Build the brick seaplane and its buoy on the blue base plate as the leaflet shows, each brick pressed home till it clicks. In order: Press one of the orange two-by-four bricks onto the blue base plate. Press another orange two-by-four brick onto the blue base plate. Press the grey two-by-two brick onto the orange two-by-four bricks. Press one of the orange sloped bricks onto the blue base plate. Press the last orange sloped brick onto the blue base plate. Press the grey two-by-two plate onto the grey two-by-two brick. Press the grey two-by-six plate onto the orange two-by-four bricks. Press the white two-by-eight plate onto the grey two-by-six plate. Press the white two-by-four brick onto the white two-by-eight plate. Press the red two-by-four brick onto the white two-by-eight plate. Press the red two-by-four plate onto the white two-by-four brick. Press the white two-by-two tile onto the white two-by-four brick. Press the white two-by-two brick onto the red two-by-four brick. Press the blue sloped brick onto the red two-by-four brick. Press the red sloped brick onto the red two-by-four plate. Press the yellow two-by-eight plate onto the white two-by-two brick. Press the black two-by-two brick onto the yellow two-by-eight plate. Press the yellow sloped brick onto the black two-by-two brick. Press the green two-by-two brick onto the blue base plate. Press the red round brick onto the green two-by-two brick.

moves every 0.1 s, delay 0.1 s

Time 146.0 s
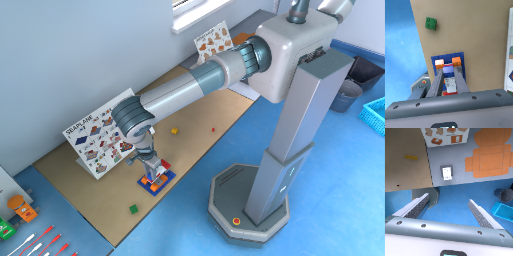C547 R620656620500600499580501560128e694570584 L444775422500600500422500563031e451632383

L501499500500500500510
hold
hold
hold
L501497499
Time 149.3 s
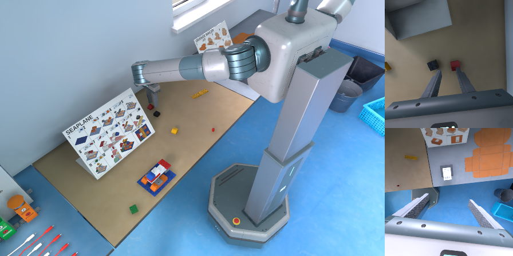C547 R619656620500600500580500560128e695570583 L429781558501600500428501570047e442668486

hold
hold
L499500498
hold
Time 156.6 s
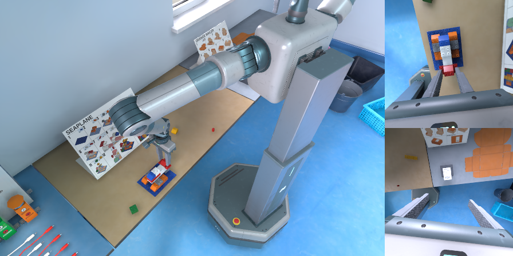C547 R619656620500600500580500560128e694570584 L459769440500600500422500563041e448636387

L518488558500503500500
L521495572500504500506e472530555
L523500580500504500500
L524502583500504500500
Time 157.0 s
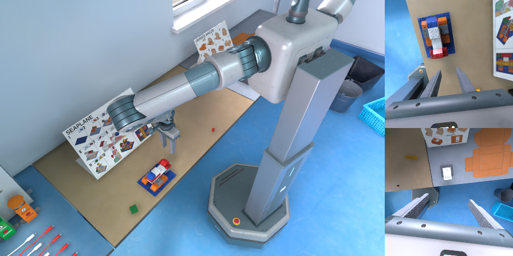C547 R619656620500600500580500560128e694570584 L464765459500600500424500565047e443641395

L525503583500504500500
L526504583500503500500e482535586
L526505582500503500500e487530590
L526505583500504500500
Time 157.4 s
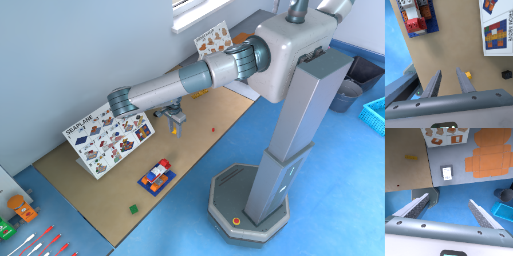C547 R619656620500600500580500560128e694570584 L471767486500600500427500568047e435653421

L525506583501504500500
L525507583501504500500
L525507583501504500500
L525507583501504500500e517519585
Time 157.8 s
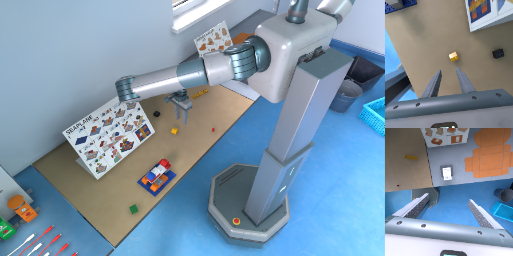C547 R619656620500600500580500560128e695570584 L479769513500600500430500571047e433662449

L525508583501504500500e522516583
L525509583501504500500
L525509583501504500500
L525509583501504501500
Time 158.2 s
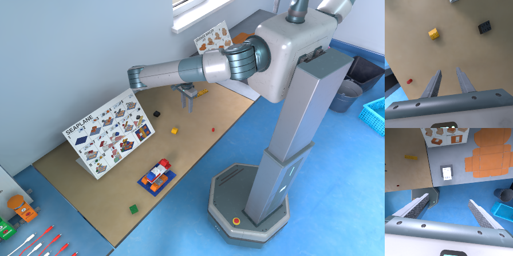C547 R620656620500600500580500560128e695570584 L486772541500600500433500574047e439668476

L525510582501504501500
L525511582501504500500
L524513581501504500500
L523514577501503500500
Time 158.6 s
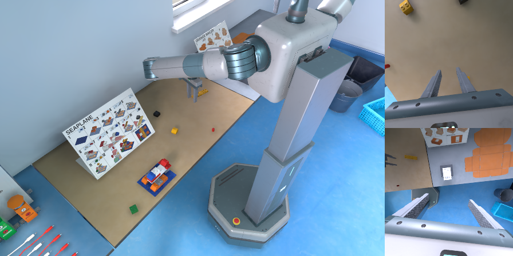C547 R620656620500600500580500560128e695570584 L494776568500600499436501577047e451672500

L520515565501503500500
L515514551
L509511531
hold
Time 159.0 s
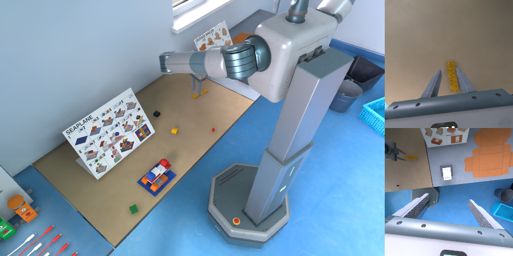C547 R620656620500600499580500560128e695570584 L500781589500600499439501579047e467677517

hold
hold
hold
hold
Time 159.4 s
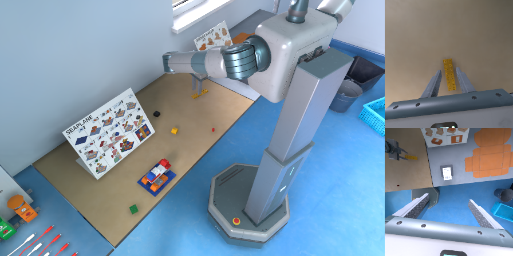C547 R620656620500600500580500560128e695570584 L500782591500600500439500579047e471678520

hold
hold
L499499498
hold
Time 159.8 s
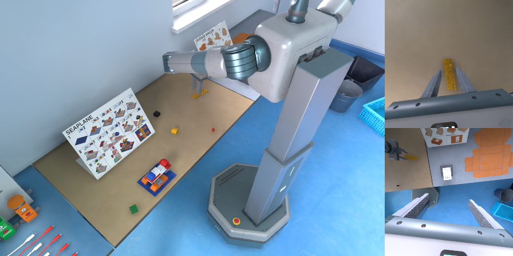C547 R620656620500600499580501560128e695570584 L500782591500600500439500579047e471678520

hold
hold
hold
L500512499
L501523499
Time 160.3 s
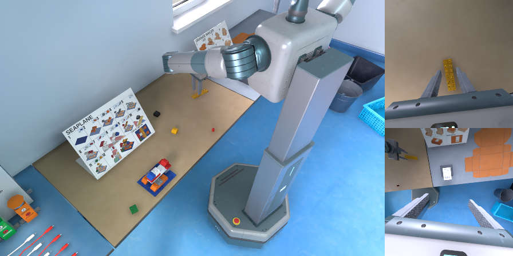C547 R620656620500600500580501560128e695570584 L500782591500600500439500579047e470678520

L501525498
L501517499
L499508499
L500503499501500500460
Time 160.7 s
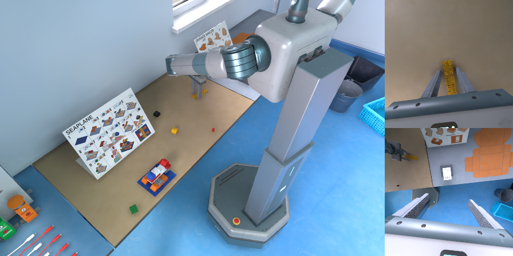C547 R620656620500600499580501560128e695570584 L500789591500600500439500579047e474682520

L500501498501500500460
L500500498500500500460
hold
L500499499500500500464
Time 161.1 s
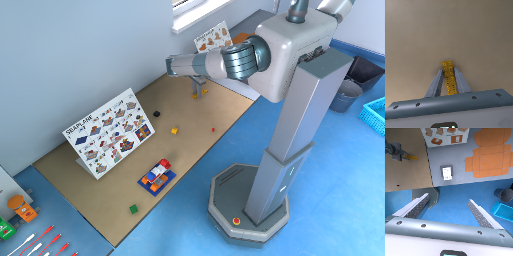C547 R620656620500600500580501560128e695570584 L500790591500600500439500579031e474682520

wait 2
L500496498
L499493495500499500500
L494485480500494500500
L488478461500488500500
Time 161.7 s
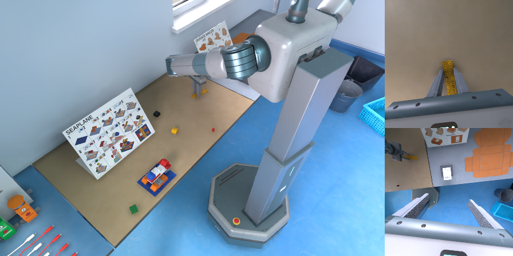C547 R620656620500600499580501560128e695570584 L500789591500600500439500579031e474682520

L482475440500482500500
L478475426500478500500e444485446
L477478417499475499500
L476480414499474499500
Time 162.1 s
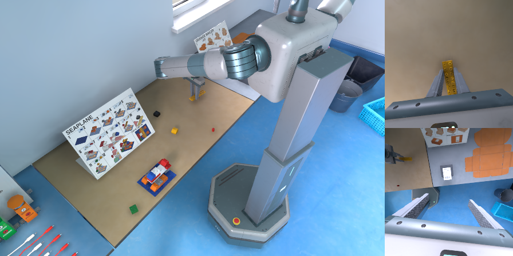C547 R620656620500600499580501560128e695570584 L496782576499600501426499568031e459678508

L476481413499474499500
L476482413499474500500
L476483413499473500500
L476485413499473500500e472487419
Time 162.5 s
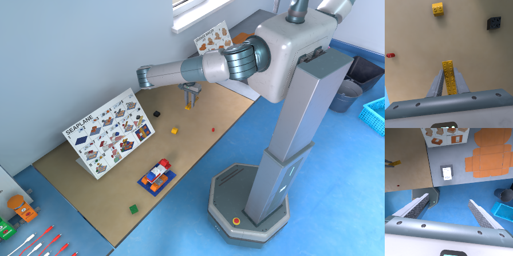C547 R620656620500600499580501560128e695570584 L488776548499600501410499544031e444675484

L475486413499473499500e477484417
L475487412499474499500e482481415
L475487413500474500500e487479413
L476487413500474500500
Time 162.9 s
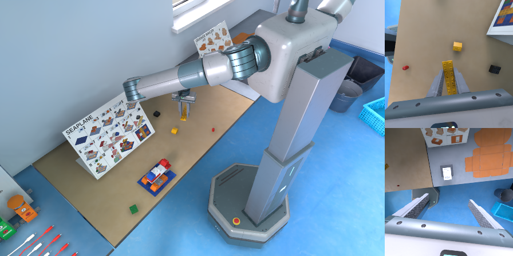C547 R620656620500600499580501560128e695570584 L481772521500600500401500515031e436670456

L476488413500473500500
L476488413499473500500
L476489413499473500500
L476490414499474500500
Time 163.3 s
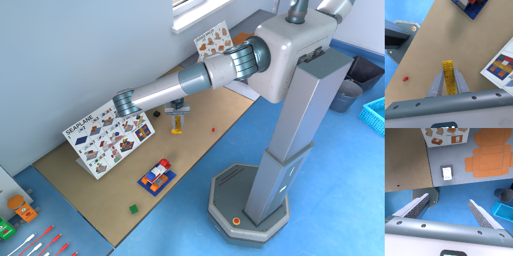C547 R619656620500600500580501560128e695570584 L473768492500600500401500485031e435662427

L476491414500474500500
L476492413500474500500
L475493412499473500500
L475495413499474500500
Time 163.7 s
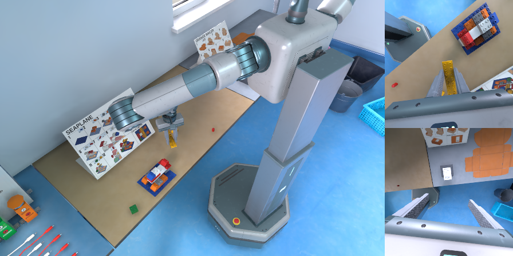C547 R619656620500600500580501560128e695570584 L465765465500600500410500457031e441648400

L476497414499474500500
L477501417500475500500
L480507430500478501500
L485511445500483501500
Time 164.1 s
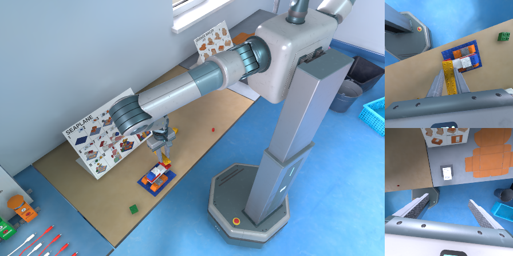C547 R619656620500600500580500560128e694570584 L458765437500600499426500433031e450632384

L491510467
L496506483
hold
hold
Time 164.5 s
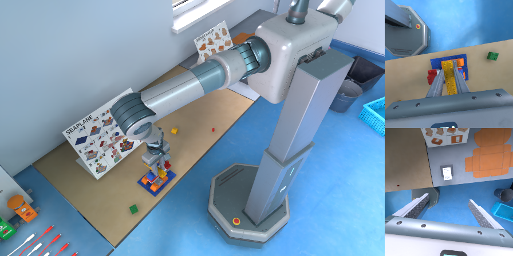C547 R619656620500600500580500560128e694570584 L454768423500600500437500423031e453627381

L501499499
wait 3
L501499500
hold
hold
L501503500501499500500
L502506500
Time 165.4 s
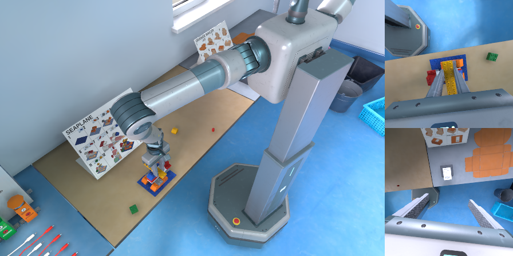C547 R619656620500600500580500560128e694570584 L454768423500600499437499422031e453627380

L502506501
L502503501
L500501501
L499500500
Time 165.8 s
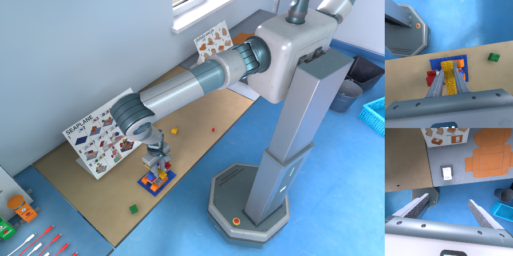C547 R619656620500600500580500560128e694570584 L454770423500600500438500422031e452628381

L499500499
L499500497
L501500497
L503500498
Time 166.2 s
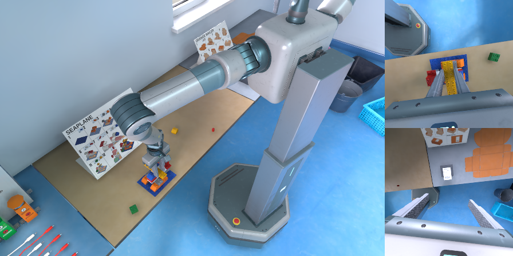C547 R619656620500600500580500560128e694570584 L454770423500600500438500422031e452628381

L503500500
L502501501
L501505501
L501509501
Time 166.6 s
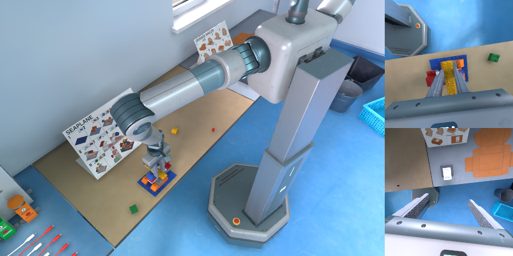C547 R619656620500600500580500560128e694570584 L454770423500600500438500422031e452628381

L501509500
L501508500500500499500
hold
hold
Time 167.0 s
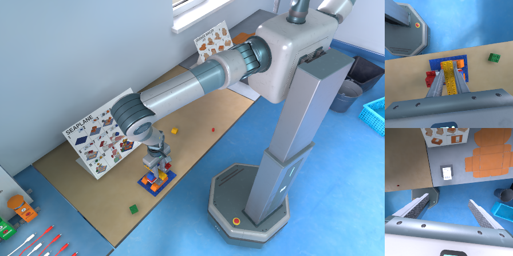C547 R620656620500600500580501560128e694570584 L454771423499600500438500422031e452629382

hold
L501503500
L501500500
L501499500
L501499500500500499510
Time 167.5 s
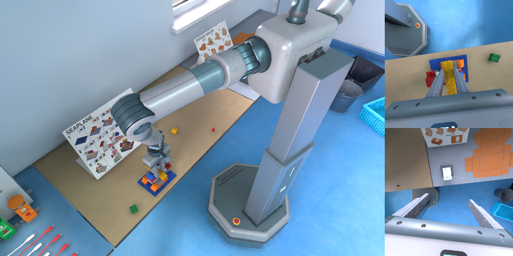C547 R619656620500600500580500560128e694570584 L454771423500600500438500422031e452629382

hold
hold
hold
L501498499
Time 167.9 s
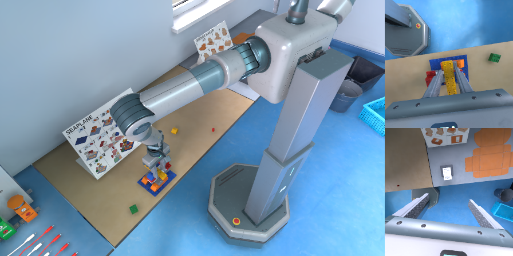C547 R619656620500600500580500560128e694570584 L454771423500600500438500422041e452629382

L501491499
L501484502500501501500e507493491
L503480518500506501500
L505482538500513500500
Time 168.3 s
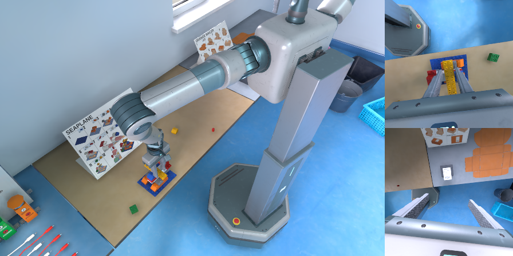C547 R619656620500600500580500560128e694570584 L454768423500600500437500422041e453628381

L510488560500520500500
L513494575500525500506
L515499582500527500500
L516503585500528500500
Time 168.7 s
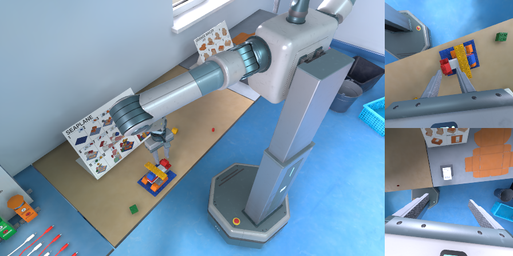C547 R619656620500600500580500560128e694570584 L457764442500600500422500438047e450632384

L517505586500529500500
L517506586500529500500
L514507587500529500500e477545575
L511509587500529500500e480539579
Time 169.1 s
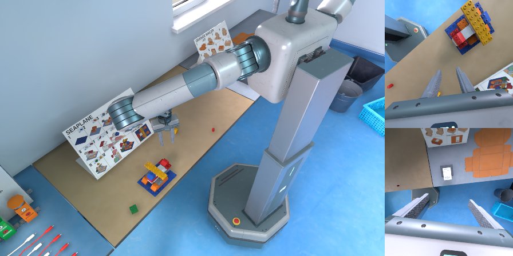C547 R619656620500600500580500560128e694570584 L461766470500600500406500466047e441648402

L505510588500530501500e484534582
L499511587501530501500e489528581
L492512586501530500500
L484513584501529500500
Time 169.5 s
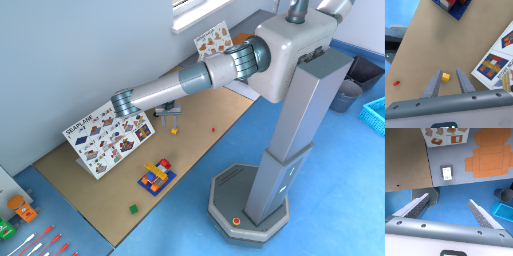C547 R619656620500600500580500560128e694570584 L462770499500600499400500499047e435660427

L475513582500529500500
L466514578501528500500
L458515573501527500500e507508566
L453517566501525501500e509507561
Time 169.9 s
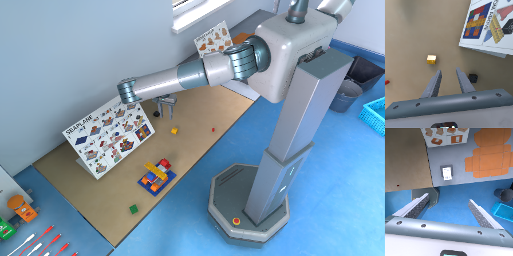C547 R619656620500600500580500560128e695570584 L453775525500600499405501530047e434665451

L455517553501520501500
L462517539501515501500
L475511522501509501500
L487506510
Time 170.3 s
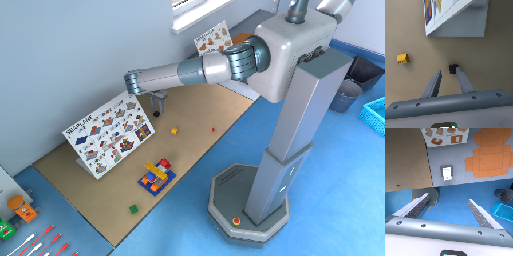C547 R619656620500600500580500560128e695570584 L439781542500600499414501551047e437668469

L495502502
hold
hold
hold
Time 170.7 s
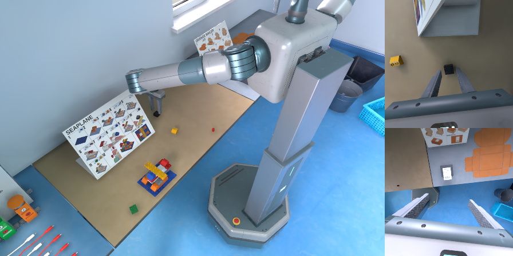C547 R620656620500600500580500560128e695570583 L437782544500600500415500553047e438669471

hold
L500509499
L500518499
L500520499
L500515499
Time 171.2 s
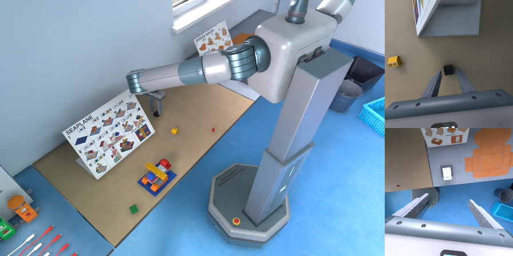C547 R620656620500600500580500560128e695570584 L437784544500600500415500553047e439670472

L500508499
L500503499500500500460
L500501499500500500460
L500499499501500500468
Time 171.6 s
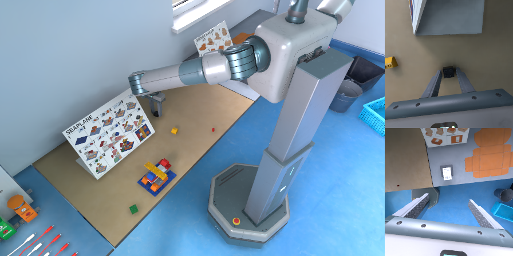C547 R619656620500600500580500560128e695570584 L437788544500600500415500553032e440673473

hold
hold
L501497499
L503494497
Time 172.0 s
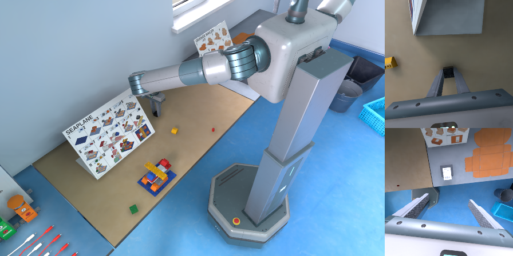C547 R620656620500600500580500560128e695570584 L437788544500600500415500553030e440673473

L514486486
L526479472
L538474456500501500500
L545473443499502499500
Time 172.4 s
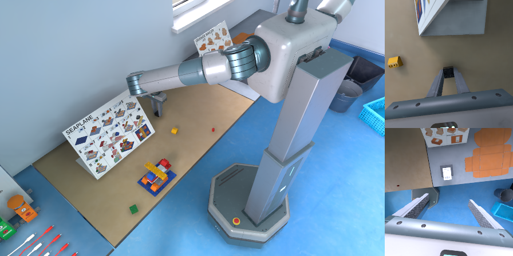C547 R619656620500600499580501560128e695570584 L440785540499600501415499553030e438670469

L544475434499502499500e488482447
L539476427499502499500e490481443
L531478422499502499500e493480437
L523478418499503499500e496478432
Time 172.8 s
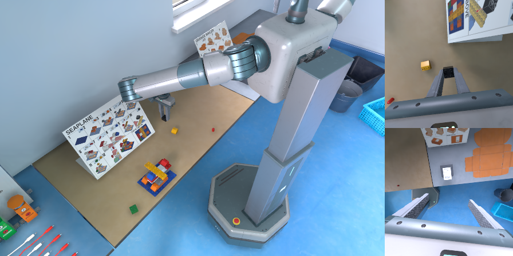C547 R620656620500600499580501560128e695570584 L454777521499600501416499554030e434665451

L513480415e500475427
L505481414500503499500e505472424
L498482414e510468422
L493483415500503499500e515465423
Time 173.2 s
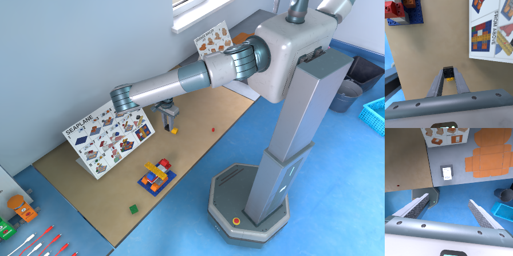C547 R619656620500600499580501560128e695570584 L460770495499600500418499557030e434657428

L487484416
L484486416499502500500
L482487416499502500500
L481488416500503500500
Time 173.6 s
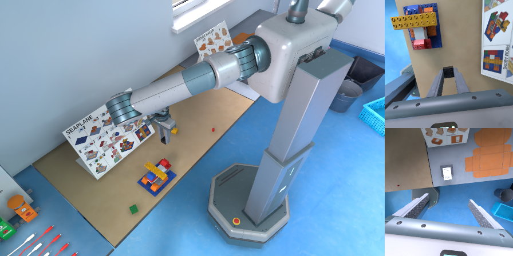C547 R619656620500600499580500560128e695570584 L457765468500600500419500559030e440645403

L482491416
L483495419500502500500
L487502431499502500500
L490508447
